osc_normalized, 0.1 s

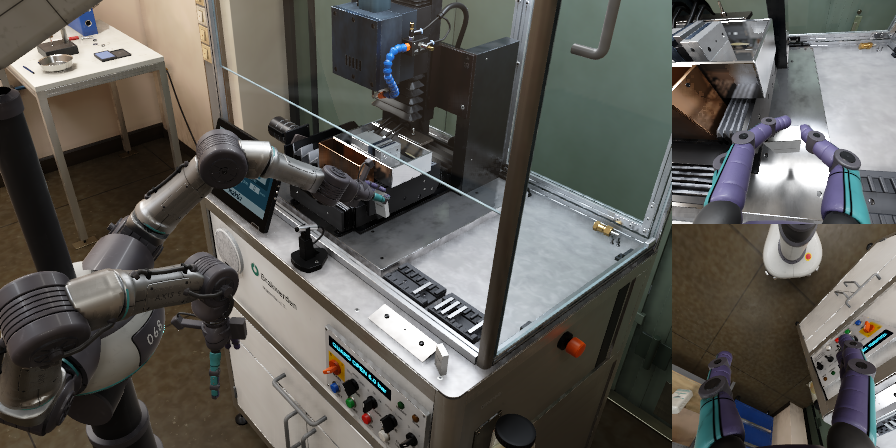R 261 -76 143, 0 0 -100, 0 100 0, 83, tips 0 -50 96, 8 49 97, -8 49 97. L 472 438 154, 56 68 -48, 72 -68 -14, 15, tips 0 17 96, 8 0 95, -8 -18 97. Camera 518 -706 849, -10 82 -56, 99 11 -2

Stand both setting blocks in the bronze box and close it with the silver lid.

[0.000, 0.000, 0.000, 0.000, 0.000, 0.000, -1.00, 0.000, 0.000, 0.000, 0.000, 0.000, 0.000, 0.000, 0.000, 0.000, -0.050, 0.018, 0.067, 0.066, -0.061, -0.014, 0.99, 0.000, 0.000, 0.000, 0.000, 0.000, 0.000, 0.000, 0.000, 0.000]
